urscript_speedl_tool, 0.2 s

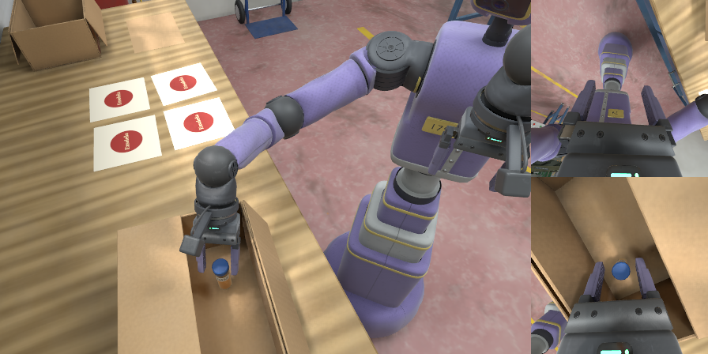R -94 545 255, -5 86 -50, -100 0 9, 46. L 264 365 302, 0 100 0, -92 0 40, 68. Camera 645, -2 77 64, 100 2 0

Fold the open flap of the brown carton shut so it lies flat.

speedl(in_tool([0.097, -0.024, -0.184, 0.00, 0.00, 0.00]), a=5) # right
rq_move(84) # right
speedl(in_tool([0.000, 0.000, 0.000, 0.00, 0.00, 0.00]), a=5) # left
rq_move(0) # left
